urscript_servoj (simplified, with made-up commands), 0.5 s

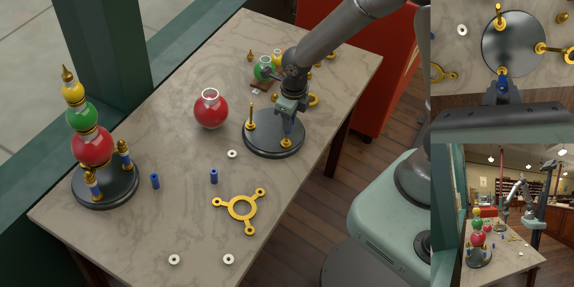R joints -8 20 8 128 -5 33 5, 416 99 126, 0 0 -100, 26 -97 0, 20. Torso joints 438. Base. Camera -106 814 1085, 49 -41 -77, -67 -74 -3
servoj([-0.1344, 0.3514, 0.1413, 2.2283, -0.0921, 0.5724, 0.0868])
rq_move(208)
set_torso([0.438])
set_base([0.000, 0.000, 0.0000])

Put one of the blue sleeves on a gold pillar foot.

servoj([-0.1542, 0.4445, 0.1203, 2.2430, -0.1192, 0.4622, 0.1123])
rq_move(255)
set_base([0.000, 0.000, 0.0001])
